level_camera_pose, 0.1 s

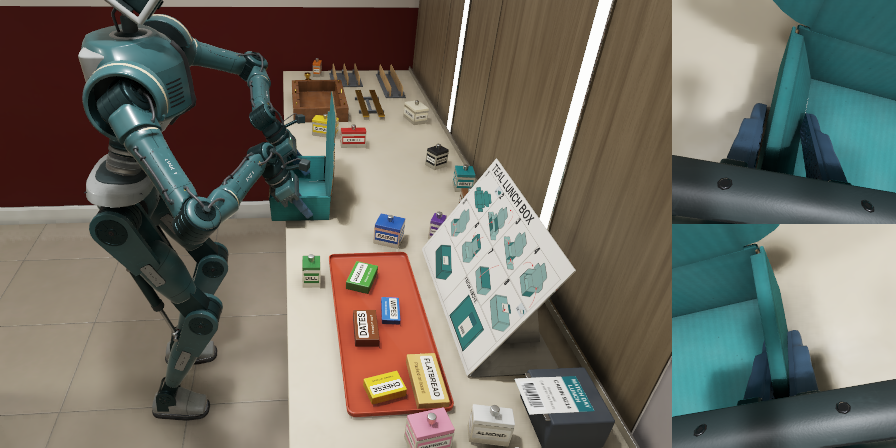R -60 830 1288, 56 83 3, 7 -1 -100, 9. L -77 818 1519, 59 81 3, 8 -2 -100, 33. Base. Camera 1678, 1 56 83, 100 -2 0
R485707572556583503507499400009 L481704630559581503508498400033 B500500500

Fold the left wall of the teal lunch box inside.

R485709572557582504508499400000 L481707631558581504508499400000
